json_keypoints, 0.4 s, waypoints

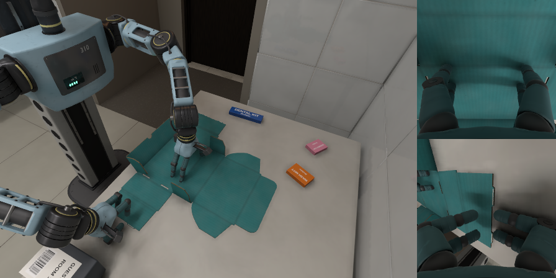R 502 -266 6, 1 58 -81, -1 -81 -58, 21, tips 19 -19 109, 19 18 108, -19 18 108, -19 -18 108. L 560 -1 14, 1 0 -100, -1 -100 0, 112, tips 19 66 131, 19 -66 131, -19 -66 131, -19 66 131. Base. Camera 865 -425 684, -33 61 -72, 86 50 4
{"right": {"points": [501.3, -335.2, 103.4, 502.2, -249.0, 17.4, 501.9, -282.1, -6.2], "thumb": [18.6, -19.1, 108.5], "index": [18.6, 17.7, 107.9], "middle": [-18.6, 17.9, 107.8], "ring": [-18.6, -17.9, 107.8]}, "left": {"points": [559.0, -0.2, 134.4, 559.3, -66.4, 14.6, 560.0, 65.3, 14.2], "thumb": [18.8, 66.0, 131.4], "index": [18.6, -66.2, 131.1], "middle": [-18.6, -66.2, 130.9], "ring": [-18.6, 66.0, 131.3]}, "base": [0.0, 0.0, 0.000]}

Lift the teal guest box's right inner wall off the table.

{"right": {"points": [502.0, -325.0, 101.4, 502.9, -238.1, 16.0, 502.6, -273.2, -8.9], "thumb": [18.6, -19.0, 108.1], "index": [18.6, 19.5, 108.8], "middle": [-18.6, 19.7, 108.7], "ring": [-18.6, -19.6, 108.8]}, "left": {"points": [559.5, -0.6, 124.3, 558.8, -61.2, 4.3, 560.1, 60.1, 4.3], "thumb": [18.8, 64.0, 131.6], "index": [18.6, -59.7, 133.3], "middle": [-18.6, -57.6, 134.2], "ring": [-18.6, 58.4, 133.9]}, "base": [-0.1, 0.0, 0.000]}
